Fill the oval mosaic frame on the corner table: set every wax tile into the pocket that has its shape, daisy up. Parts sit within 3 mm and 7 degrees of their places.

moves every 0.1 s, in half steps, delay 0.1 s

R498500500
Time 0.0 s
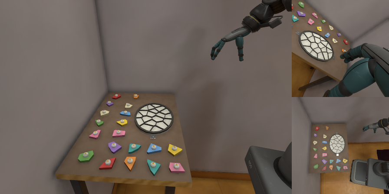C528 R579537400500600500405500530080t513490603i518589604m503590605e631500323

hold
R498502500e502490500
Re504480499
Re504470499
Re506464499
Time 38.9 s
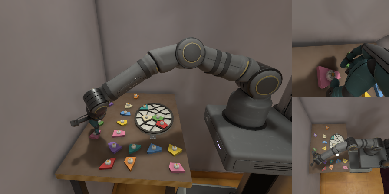C528 R446605376501600500454501589017t514519591i514560592m506537562e531527372

hold
hold
R500514500t500505500i500495500
R500526500
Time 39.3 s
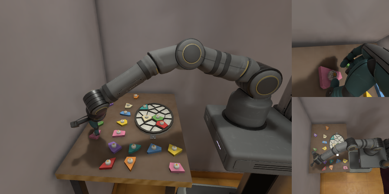C528 R446605376500600500453500588017t514519591i514560592m506537562e531527372

R500524500i501495500
Ri501494500
Rt501502500i501495500
Rt500502500i500495500
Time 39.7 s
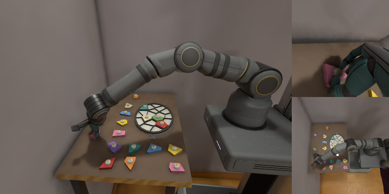C528 R446609376500600500454500589009t514523591i515554592m506537562e530529372

hold
Rt500500499i500498498m500500499
R502492500m500500497
R502482501t500502499i500496499
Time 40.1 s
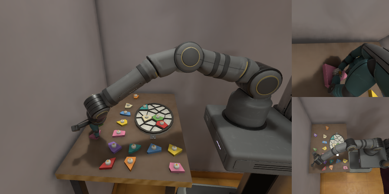C528 R446609376500600500453500589007t514524591i515550592m506537562e530529372

R511464510500496502500t500503499i500497499m500500497
R524454523500492500500
R544452539500486500500m500500498
R562458555500480500500
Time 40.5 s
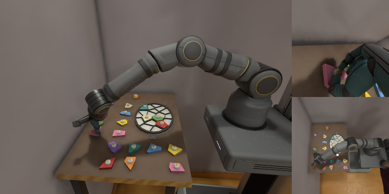C528 R448604377499600500452500588006t514524590i515550592m506537559e532524373

R580472570500474500500e566402538
R593486581500470500500
R600498588500470498500
R603500589500468498500
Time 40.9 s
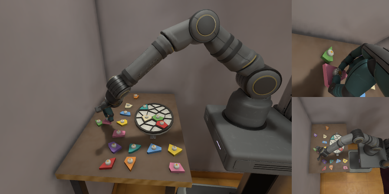C528 R460598388499600500439499579006t515525590i515550592m506537558e543507380

R602502587500468498500
R602500585500468498500
R602502585500468498500
R600500586500468498500
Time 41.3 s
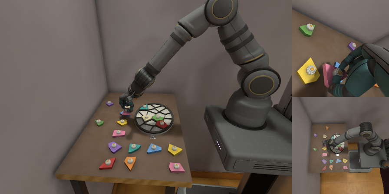C528 R478598404499600501424499565006t515525590i515550592m506537558e556496385

R599502580500470498500
R593506575500472498500
R578512564500476498500
R562514555500480500500
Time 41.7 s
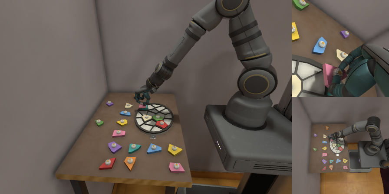C528 R498598420500600500412500548006t515525590i515550592m506537558e571491395

R540520538500486500500
R524524523500492500500
R511520512500496500500
R503512505
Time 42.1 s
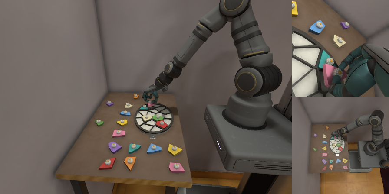C528 R505602426500600500409500541006t515525590i515550592m506537558e576493403

hold
hold
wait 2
R499502502500498500500
R499506502500494498500
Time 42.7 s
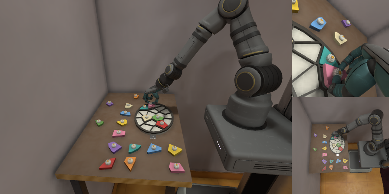C528 R505603427500600500409500541006t515525590i515550592m506537558e576494406

R499510502
R500512502
R500514500
R500512500
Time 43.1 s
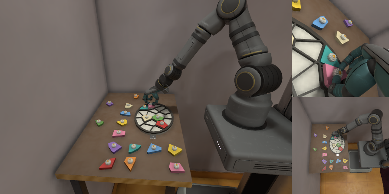C528 R505605427500600500408500538006t515525590i515550592m506537558e576496408

R500508500
hold
hold
hold
